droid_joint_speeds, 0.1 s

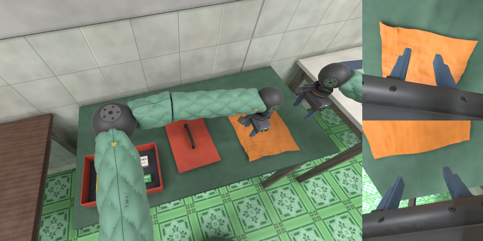R joints 81 79 -78 116 89 -93 -52, 635 -494 131, 1 0 -100, 100 0 1, 69. L joints 97 6 -97 101 -86 82 2, 618 -240 109, 2 0 -100, 100 -5 2, 40. Torso joints 555. Base. Camera 305 137 801, 53 -12 -84, -26 -97 -3

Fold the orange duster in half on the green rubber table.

[0.00, 0.00, 0.00, 0.00, 0.00, 0.00, 0.00, 0.37, 0.00, 0.00, 0.00, -0.01, 0.00, 0.00, -0.01, 0.63, 0.000, 0.000, 0.000, 0.00]
